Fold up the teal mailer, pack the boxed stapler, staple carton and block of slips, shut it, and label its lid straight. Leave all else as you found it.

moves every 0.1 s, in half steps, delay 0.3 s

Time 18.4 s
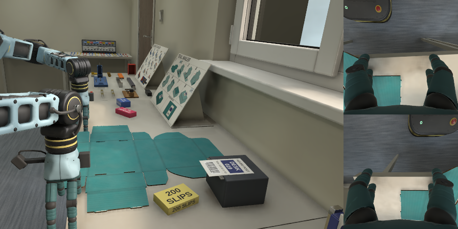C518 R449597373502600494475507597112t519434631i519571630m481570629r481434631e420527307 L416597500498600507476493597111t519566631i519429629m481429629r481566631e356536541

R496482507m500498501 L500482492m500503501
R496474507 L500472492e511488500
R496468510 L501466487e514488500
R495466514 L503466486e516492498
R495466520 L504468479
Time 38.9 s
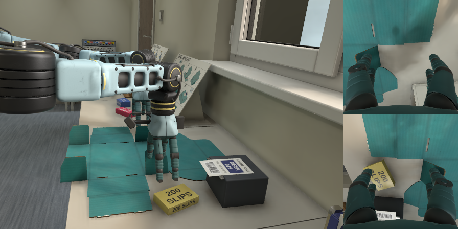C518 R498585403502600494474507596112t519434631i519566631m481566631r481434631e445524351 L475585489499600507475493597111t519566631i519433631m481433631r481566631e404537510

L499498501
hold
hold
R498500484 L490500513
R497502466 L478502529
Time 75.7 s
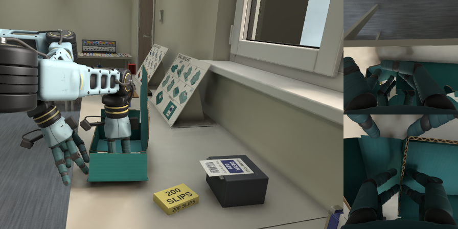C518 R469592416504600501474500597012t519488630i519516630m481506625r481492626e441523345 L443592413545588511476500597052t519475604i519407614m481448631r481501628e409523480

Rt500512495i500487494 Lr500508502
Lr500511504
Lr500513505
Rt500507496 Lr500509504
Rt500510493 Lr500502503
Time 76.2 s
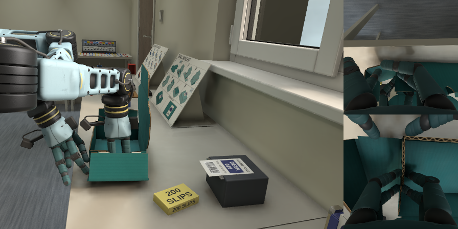C518 R469591416504600501474500597000t519497629i519511629m481506625r481492626e441522345 L443592413545588511476500597052t519475604i519407614m481448631r481501625e409523480

Rt500511492 Lr500494501
Lr500494501
Rt500510493 Lr500493500
Lr500491497
Lr500490495
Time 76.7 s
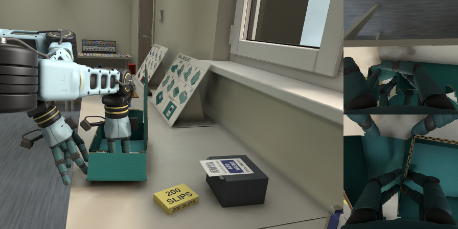C518 R469592416504600501474500597000t519497628i519511629m481506625r481492626e441523345 L443592413545588511476500597052t519475604i519407614m481448631r481507630e409523480

Lr500493495
Lr500499497
Lr500504499
Lr500508501
Rt500500501i500494498m500501502r500501501 L497496500t500525519i500541518m500517500r500543506
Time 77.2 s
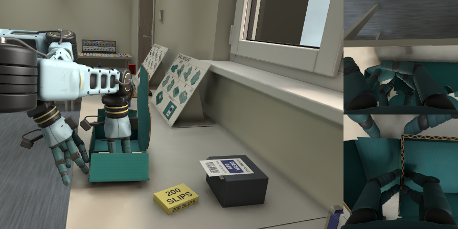C518 R469592416504600501474500597000t519497628i519511628m481506625r481492626e441522345 L443592413545588511476500597052t519475604i519407614m481448631r481497626e409523480

Rt500508496i500481491m500488496r500514494 L492492500t500562527i500544517m500505500r500561502
Rt500517489i500470482m500476486r500525485 L482482499t500562522i500535511m500501500r500563496
Ri500471482 L468472502t500546507i500518501r500532496e499478504
Ri500473483 L461456515t500522500i500508500m500496500r500502501
R497500500501500496500r500525484 L460440533m500498500r500488504
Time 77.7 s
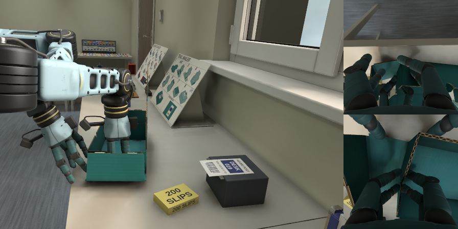C518 R468592416504600501474500596000t519496628i519510628m481506627r481492627e441523345 L443592413546588511476500597058t519515629i519440631m481456631r481541631e409523480

R496502501501500490500 L466426556r500488503
R496504501503500486500 L472418576499500501500
R496504501504500482500 L482424597497502503500
R496506499504500482500 L494434613490502504500
R496506499504500484500 L505448630486502506500
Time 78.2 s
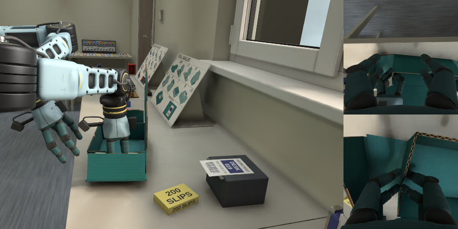C518 R468592416506600501474500597000t519497628i519509628m481506626r481493627e441522344 L436581418546588510477501597080t519548631i519452631m481452631r481551631e408517486

L515460643482502507500
R497504500 L520470650480502509500
L524472651478502509500
L531476647478502509500e370516592
L545480638475502506500
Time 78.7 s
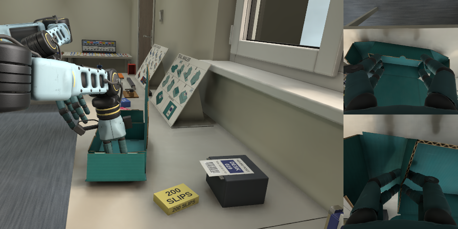C518 R468592416516599504474501597000t519497628i519509628m481506626r481493627e440522342 L436569443543590502478509597080t519548631i519452631m481452631r481549631e394512512

L563488625470502505500
Rt499517490i500474484m500476484 L584498609466502503500
L591512596460502501500
L585528585456502494500
L561544575452498487500
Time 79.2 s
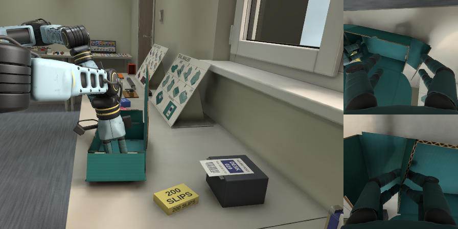C518 R468592416516599504474501597000t519497628i519509628m481506626r481493627e440522342 L445565471537591483479526594079t519548631i519452631m481452631r481549631e369517531

L531560566449494478500
L507564556453490477500
L497556544461490480500
L495540528473494485500
L496522513
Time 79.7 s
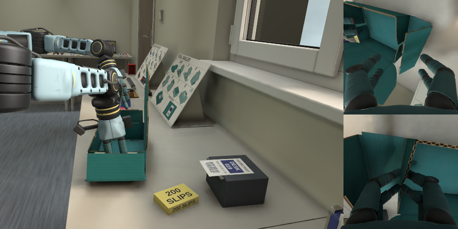C518 R468592416516599504474501597000t519497628i519509628m481506626r481493627e440522342 L459573487542578454482557580079t519548631i519452631m481452631r481549631e363525534

hold
hold
hold
hold
hold
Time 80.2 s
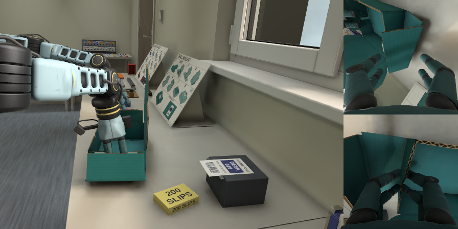C518 R468592417516599504474501597000t519497628i519509628m481506626r481493627e440522342 L458579492550567445485570570079t519548631i519452631m481452631r481549631e356531535

Ri500474485m500476483
L500498494
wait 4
R497504497501498493500
R497506497503498489500
R496506499501500484500
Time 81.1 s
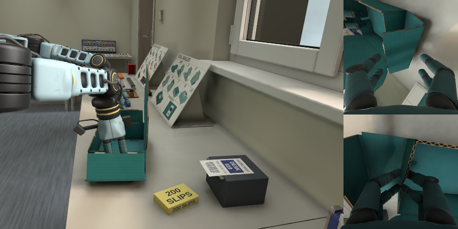C518 R468592417516599504474501597000t519497628i519509628m481505626r481493627e440522342 L458579492550567445485570570079t519548631i519452631m481452631r481549631e356531535

R496506499501500484500
hold
hold
R497506497501500496500t499516490i500475486m500475482r500526483
hold
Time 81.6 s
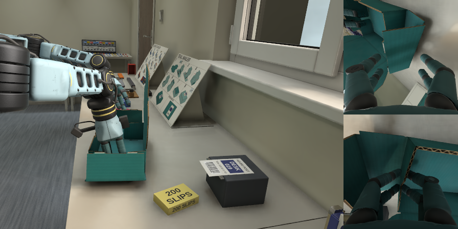C518 R468592417523597504474502597000t519497628i519509628m481505626r481493627e440522341 L458579492550567445485570570079t519548631i519452631m481452631r481549631e356531535

hold
hold
R499504499 L506504497500500497500
L515512495500502494500
L530520490500504492500
L538526484501504490500e539512488
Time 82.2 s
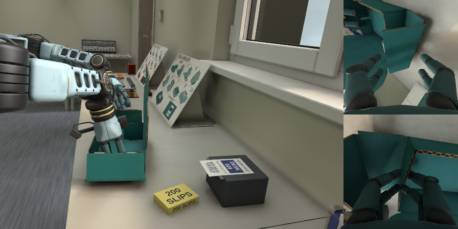C518 R468592417525597505474502597000t518496628i519509628m481505626r481493627e440522340 L458579492550567445485570570079t519548631i519452631m481452631r481549631e356531535

L533524471504500490500
L523518461508496489500
L510504455512490487500
L503490450517484483500
L499476452517478477500
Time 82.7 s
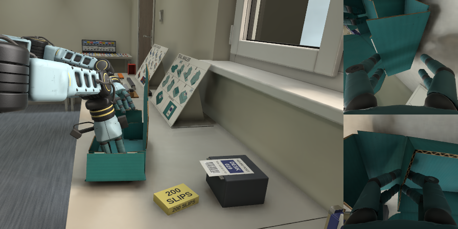C518 R468592417525597505474502597000t518496628i519509628m481505626r481493627e440521340 L464583490552564444490570571079t519548631i519452631m481452631r481549631e361533533

L496466452514474471500
L493462455504472467500
L494464458492474468500
L494470458487476468500
L496478458487478471500
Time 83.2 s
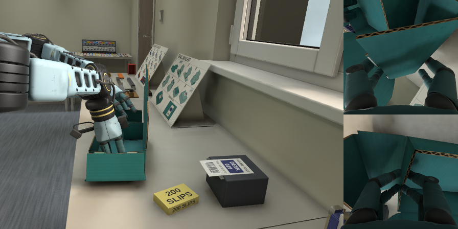C518 R468592417525597505474502597000t518496628i519509628m481505626r481493627e440521341 L466581481566562458490563577080t519548631i519452631m481452631r481549631e361530534

L499486463491482478500t500498500
Rt500516491i500476487m500475481 L501492470494486483500
L501496482t500497500
hold
hold
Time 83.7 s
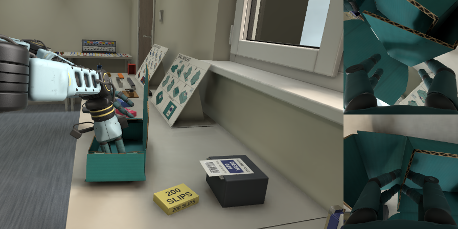C518 R468592417525597505474502597000t518496628i519509628m481505626r481492627e440521340 L465576473583544467491570571081t518550631i519452631m481452631r481549631e357537534

hold
Lt500497501
hold
Lt500498501i500511500m500511500r500487501
L500502497t501500500r500487500
L500504497i500511500m500511500r500488500
L499506499t500501500i500511500m500512500r500488500
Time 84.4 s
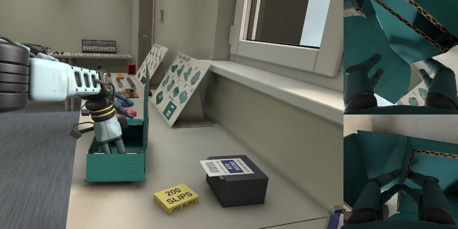C518 R468592417525597505474502597000t519496628i519509628m481505626r481492627e440521340 L465575471586541470491571570080t518548631i519452631m481452631r481549631e357540533

L499504501i500512500m500512500r500488500
L499506501i500512500m500512500r500488500
L500506503i500513500m500512500r500488500
L499506504t500496500i500504499m500504499r500496499
L499504504t500487500i500513495m500513495r500487495
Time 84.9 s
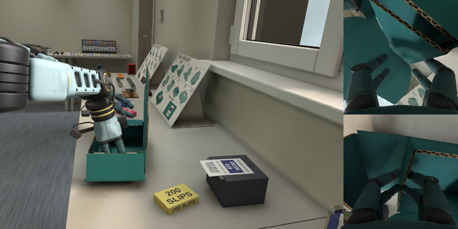C518 R468592417525597505474502597000t519496628i519509628m481505626r481492627e440521340 L465576471586541470491571570066t518550631i519468631m481469631r481531631e357541533

L499504504t500477499i500523489m500524489r500476489
L499504504t500473497i500529485m500530485r500471485
L499506504i500520489m500521489r500480489
L499506501t501474492i500522490m500524488r500477488
Ri500477488m500474480r500527482 L499506501r500476488
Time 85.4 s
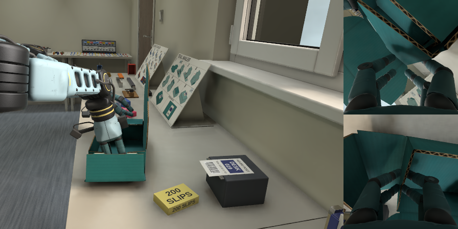C518 R468592417525597505474502597000t519496628i519509628m481505626r481492627e440521340 L465577472586540470491571570036t518539631i519487627m481487627r481512627e357541533

L499504501t501478493i500520491m500525487r500475487
L499504501t500479493i500520489m500526484r500473484
L499504504t500481495i500519490m500526485r500475485
L499504504t500484496i500516492m500522487r500478488
L499504504t501489497i500512494m500518490r500482490
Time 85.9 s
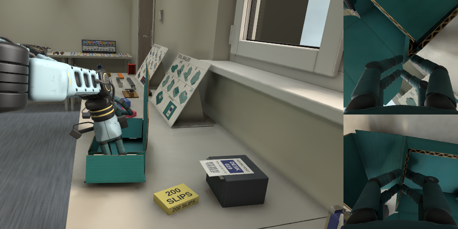C518 R468592417525597505474502597000t519496628i519509628m481505626r481492627e440521340 L465579473586541470491570571011t518526629i519499625m481495627r481505627e356541533

Lt501494499i500507497m500513494r500487494
Lt501498500i500503498m500509496r500492496
Lt501500501i500501500m500505498r500495498
Lt500501500i500498501m500503499r500497499
Lt500501501i500497502m500501500r500499500
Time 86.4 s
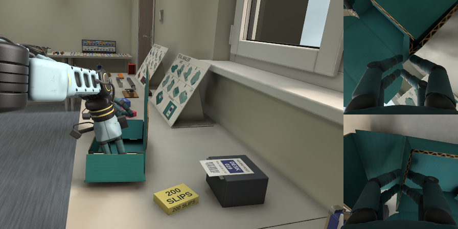C518 R468592416525597505474502597000t519496628i519509628m481505626r481492627e440521341 L465580474586541470491571570010t518525629i519499627m481494629r481505629e355541533

Lt500502500i500497501m500501500r500500501
L500500497503500500500i500497501m500499500r500501500
L501500496510500501500t500502500m500499500r500501500
L500500494520500502500t501500500i500501499m500501499r500499499
L501502493531500502500t500498500i500505498m500504499r500496499
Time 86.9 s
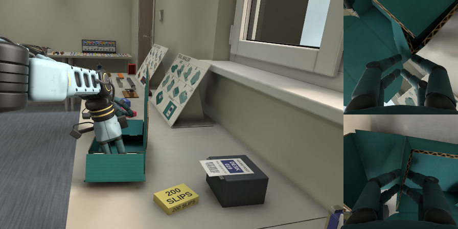C518 R468592417525597505474502597000t519496628i519509628m481505626r481492627e440521341 L465579474586540470491571570017t518528631i519494629m481493630r481507630e355541533

L500502492538500504500i500501500m500503499r500497499
L500504492544500503500t500497500i500502500m500504499r500496499e534490494
L500502492545500505500t500497500i500502500
L500502492545500508500i500504500m500505499r500495499
L501502493544500509500i500503500m500504499r500496499
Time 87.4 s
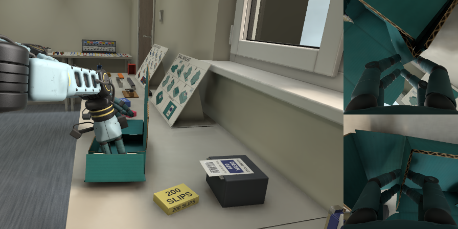C518 R468592417525597505474502597000t519496628i519509628m481505626r481492627e440521341 L465580474586546476491560580018t518528631i519494629m481493630r481507630e358540533

L501504493541500512500r500497499
L501506496540500516500i500502500m500503499
L503508500536498523500t500501500i500501500m500502500r500498500
L503510503532496528500t500494501i500486501m500488501r500513501
L503516503530494529500i500485500
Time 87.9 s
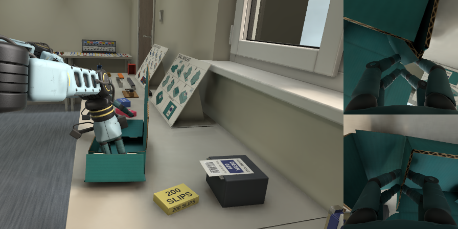C518 R468592416525597505474502597000t519496628i519509629m481505626r481492627e440522341 L465580472583555492489532594016t518526631i519493630m481493630r481506630e366538531

L503520500530496526500t500494500i500486500
L501526496530500518500i500491500
L500530494528504511500i500496500
L499536496523506505500e525504483
L500536497517506503500i500502500
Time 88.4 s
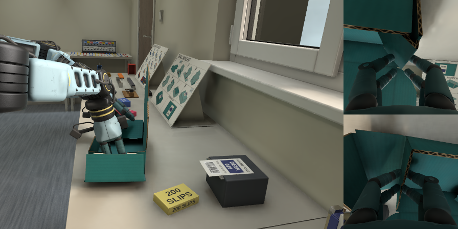C518 R468592417525597505474502597000t519497628i519509629m481505626r481492627e440522341 L465582473572569507484507598025t518520631i519478631m481483631r481517631e376536526

Ri500477489m500474479r500527481 L500530497510506501500i500504500
L499520499i500506500
Li500508500
L499508501i500509500
Li500509499
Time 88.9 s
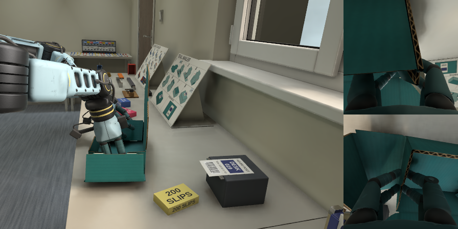C518 R468592416525597505474502597000t519497628i519509629m481505626r481492627e440522340 L465589472569570516487491599029t518519631i519473631m481481631r481519631e381536523

Li500509499
Li500510498
Lt500495500i500505499m500506500r500494500
Li500501499
Lt500495500m500506500r500499500
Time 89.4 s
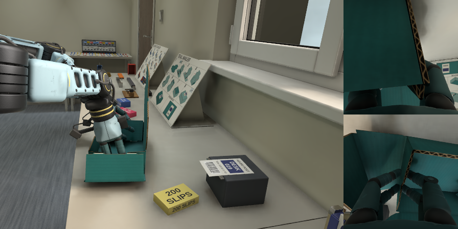C518 R468592416525597505474502597000t519496628i519509629m481505626r481492627e440522340 L465590471569570515488490599025t518519631i519477632m481481631r481519631e382537523

Lt500501500i500501500m500506500
Li500501500m500506500
Lt500495498i500507498m500507497r500491497
Lt500484494i500522492m500520489r500476490
Lt500477489i500535484m500532479r500465481
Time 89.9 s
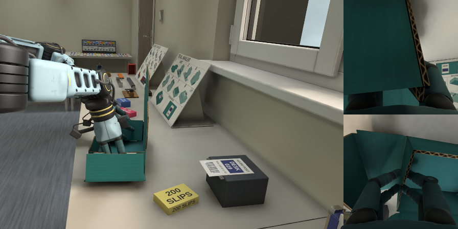C518 R468592416525597505474502597000t519496628i519509629m481505626r481492627e440522341 L465590472569570516488490599023t518515631i519476631m481487632r481518632e381537523

Lt500476487i500537480m500535475r500463477
Lt500480490i500531484m500532479r500468481
Lt500479489i500533482m500534476r500466479
hold
hold
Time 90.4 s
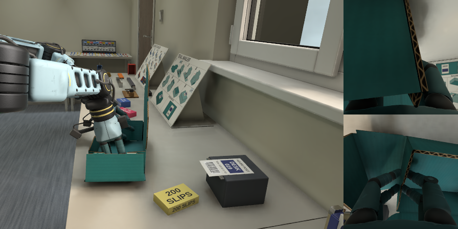C518 R468592417525597505474502597000t519496628i519509629m481505626r481492627e440522340 L465591472569570516488490599013t518511629i519481630m481490631r481513630e381537523

L500500497
L500504497t500483492i500528486m500529482r500470483
L500508497t500485493i500524488m500526484r500473485
L500514497t501487494i500522490m500524486r500476487
L501518496t501488495i500520491m500522488r500477489
L501522496i500519492m500521489r500479490
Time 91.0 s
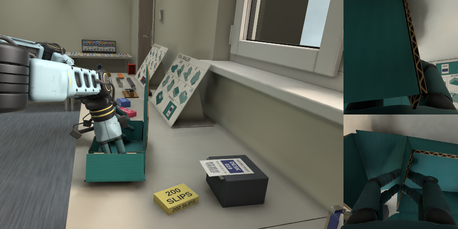C518 R468592417525597505474502597000t519496628i519509629m481505626r481492627e440522340 L465591472569570516488489599013t518511629i519482630m481490631r481513630e381537523

L501528496499502501500i500518492m500520489
L501530496t500489496i500517493m500519490r500480491
Rt500515491i499477488r499528480 L500530494i500515494
L500528494i500512495m500517492r500481491
L500528494
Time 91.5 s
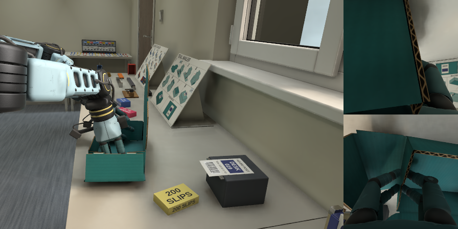C518 R468592416525597505474502597000t519496628i519509629m481505626r481492627e440522341 L465592472570569516488489599011t518511629i519483629m481491630r481513630e381538522

Lt501490496i500509496m500515493
Lr500482492
Li500507497
hold
hold
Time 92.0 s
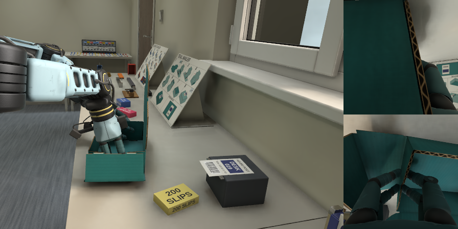C518 R468592416525597505474502597000t519496628i519509629m481505626r481492627e440522341 L466593472571569516488489599005t518511629i519490627m481494629r481513630e381538522

L500524494t500492497i500502499m500510495r500485494
L500528494t500494498i500500501m500507497r500488495
L500532494t500495499i500498501m500506498r500490496
L499534496t500496499i500497501m500504499r500490497
L500534497i500497501m500503499r500491497
Lt501496498i500497501r500491497
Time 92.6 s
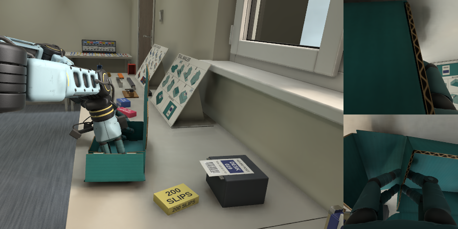C518 R468592416525597505474502597000t519496628i519509629m481505626r481492627e440522341 L466594472570570516488489599006t518512630i519490628m481494628r481514630e382539522

L500530500i500496501m500502499r500491497
Lt501496499m500501500
Lr500491498
Li500495502r500492498
hold
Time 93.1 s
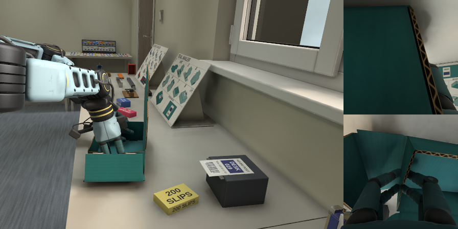C518 R467592416525597505474502597000t519496628i519509629m481505626r481492627e440522341 L466595472568571517488489599008t518514630i519489627m481494628r481516631e382539521

hold
L500520500t500492497i500500501m500506497r500486495
L500512500t500487494i500507498m500513493r500479491
L499502501t500485494i500510497m500515492r500476489
L500496500
L500494500m500515492
L500494500
Lt500487494
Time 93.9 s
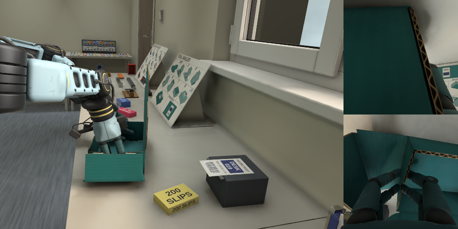C518 R467592416525597505474502597000t519496628i519509629m481505626r481492627e440522341 L466595472568572517487489599004t518513630i519492626m481495628r481515631e382539521

hold
hold
hold
Rt500508497i500488495m500485491r500515492
Rt500501500i500501500m500500501r500500501
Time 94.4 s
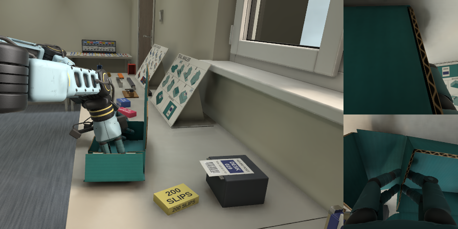C518 R468592416525597505474502597000t519496628i519509629m481505626r481493627e440522340 L466594472568571517487488598004t519512630i519492627m481495629r481514631e382539521

Rt500498500i500502500m500502500r500498500
Rt500496500i500504500m500504500r500496500
Rt500485501i500510501m500512502r500488501
Rt500471502i500525501m500530504r500471503 Lt500491496i500501499m500511495r500485494
Rt500465502i500533501m500538504r500463503 Lt500490496i500504498m500513493r500484493
Rt500472501m500528502r500473502 Lt500489495i500507497m500515492r500481492
R499500499t499482500m500516500 Lt500487494i500509496m500518490r500480490
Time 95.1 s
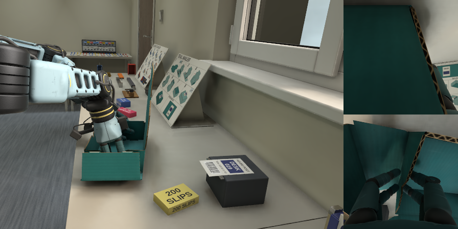C518 R468593416525597505474502597009t519490629i519515630m481511627r481487628e440522340 L466594472569570516488489599004t519512630i519492627m481494629r481514631e382539522

Rt499489499
Rt499493499i500503500
Lm500517491
hold
Rt501500500
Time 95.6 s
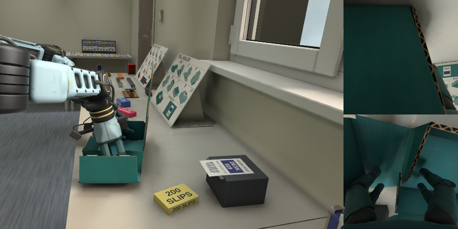C518 R468593416526597505474502596079t518451631i519547631m481546631r481453631e440522340 L466594472569570515489489599004t519512630i519492627m481494629r481513631e381539522

R499494499t501501500
R499482499t500502500
R499462499t500503501
R499438499t500503501e497470494 L499498499500500500500
R500422497501500501500t500503500e496464490
R503414494504502501500e494466486
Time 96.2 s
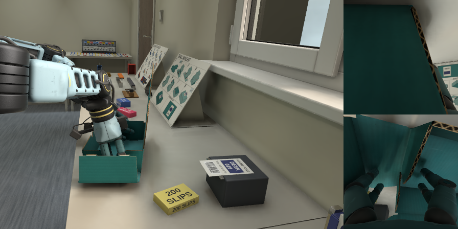C518 R468592416526597505474502596084t519448630i519548631m481547631r481453631e440521340 L466594472569570515489489599004t519512630i519492627m481494629r481513631e381539522

R508422486514506503500t500501500e488474463
R515434473530510504500
R523448459544516506500
R529456450554518507500
R529472444560520507500
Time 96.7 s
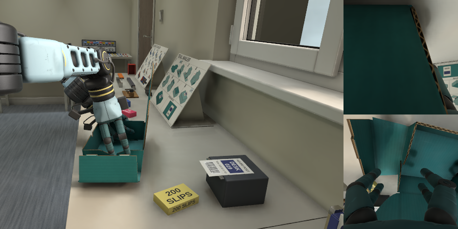C518 R468578416525597507475499597080t519452631i519548631m481547631r481453631e439515337 L466594472569570515489489599004t519512630i519492627m481494629r481513631e381539522

R526492442561518506500
R517522439562516502500
R510550438564514497500
R506560442556512493500
R502556452545508493500 Lm500518490r500481491
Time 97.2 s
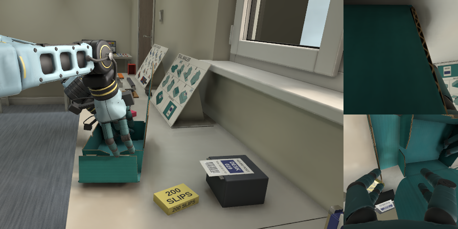C518 R474570407523589539487463592080t519452631i519548631m481547631r481452631e429519316 L466594472569570515489489599004t519512630i519492627m481494629r481513631e381539522

R501538467530506495500
R500522483 L499500501
hold
hold
hold
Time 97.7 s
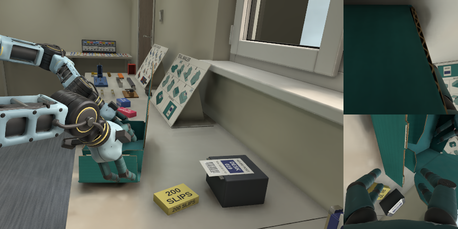C518 R476579397529569567492432573080t519452631i519548631m481548631r481452631e414527300 L466594472569570516489489599003t519512630i519492627m481494629r481513631e381539522

hold
L497504500t500490496i500504498m500513494r500485494
L497508500t500492497i500501499m500510495r500488495
L497516500t500494497i500499500m500508496r500490496
L499520501t500495498i500499501m500506497r500492497
L499526501t500496498i500498501m500505498r500493497
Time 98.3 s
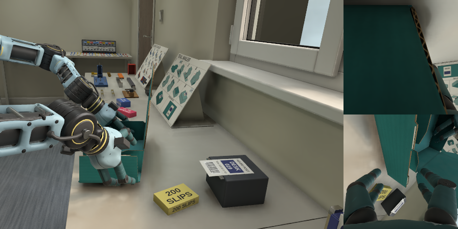C518 R476580396530567568493431572080t519452631i519548631m481548631r481452631e413528299 L466594472569570516489489599004t519512630i519491627m481494629r481513631e381539522

L497534503t500496499i500496502r500494498
L497538503i500494503m500503500r500492497
L499542504i500493503r500493497
Lt500496499i500492504m500502500
R503500503500500500500
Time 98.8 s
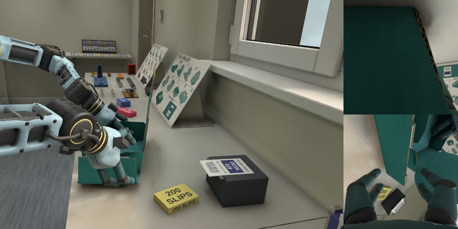C518 R475580396530567568492431572080t519452631i519548631m481548631r481452631e414528299 L466595471570570516489489599005t518513631i519492626m481493628r481514631e382540521

Lr500493498
Li500491505
Lm500502499
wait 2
L497542503
L497546500
L497548497
L497550494
